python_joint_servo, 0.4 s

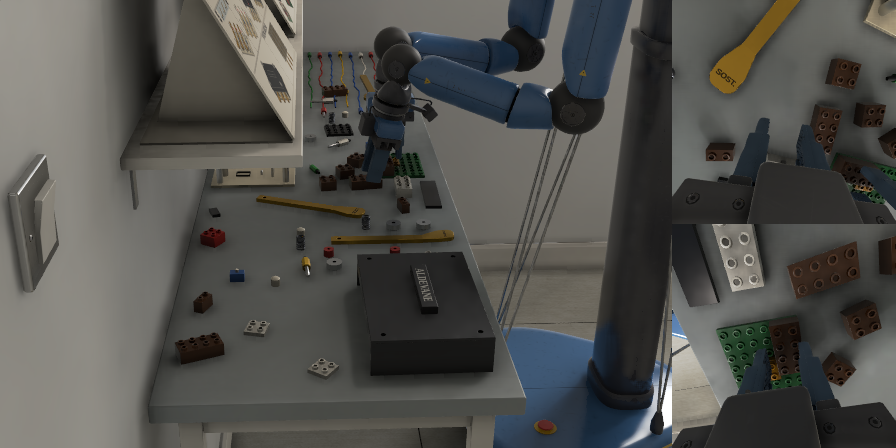R joints -24 1 103 0 -103 -67, 415 -66 827, 2 1 -100, 100 1 2, 31. L joints -21 -1 106 0 -91 30, 458 71 840, 23 -9 -97, 15 -98 13, 31. Torso joints 707. Base. Camera 576 1743 1505, -3 -91 -42, -100 3 -1
right.servo_j([-0.419, 0.016, 1.805, 0.004, -1.793, -1.165])
right.gripper.move(0.031)
left.servo_j([-0.365, -0.012, 1.852, 0.003, -1.591, 0.529])
left.gripper.move(0.031)
torso.move(0.707)
base.move(0.000, 0.000, 0.000)

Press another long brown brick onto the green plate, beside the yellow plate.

right.servo_j([-0.489, -0.369, 2.162, 0.043, -1.487, -1.267])
left.servo_j([-0.402, 0.043, 1.788, -0.009, -1.638, 0.563])
